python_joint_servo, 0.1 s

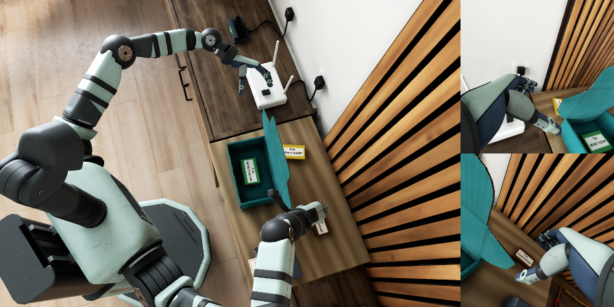R joints 155 56 36 123 60 7 -6, 485 -301 183, 8 17 -98, 92 -39 0, 72, tips 13 -3 104, 18 81 105, 3 82 105, -11 82 102. L joints 110 26 30 60 -39 -39 13, 628 79 191, -32 -80 -50, -93 37 0, 81, tips 13 10 103, 18 -89 104, 3 -90 105, -11 -90 102. Torso joints 661. Base. Camera 215 -296 1135, 21 25 -94, 77 -63 0
right.servo_j([2.704, 0.975, 0.621, 2.145, 1.050, 0.117, -0.109])
right.gripper.move(0.072)
right.move_thumb(0.013, -0.003, 0.104)
right.move_index(0.018, 0.081, 0.105)
right.move_middle(0.003, 0.082, 0.105)
right.move_ring(-0.011, 0.082, 0.102)
left.servo_j([1.919, 0.450, 0.516, 1.052, -0.688, -0.673, 0.235])
left.gripper.move(0.081)
left.move_thumb(0.013, 0.010, 0.103)
left.move_index(0.018, -0.089, 0.104)
left.move_middle(0.003, -0.090, 0.105)
left.move_ring(-0.011, -0.090, 0.102)
torso.move(0.661)
base.move(0.000, 0.000, 0.000)

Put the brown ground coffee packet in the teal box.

right.servo_j([2.625, 1.083, 0.550, 2.060, 0.927, 0.211, -0.276])
right.move_thumb(0.013, -0.004, 0.104)
right.move_index(0.018, 0.082, 0.105)
left.servo_j([1.919, 0.451, 0.516, 1.051, -0.689, -0.674, 0.235])
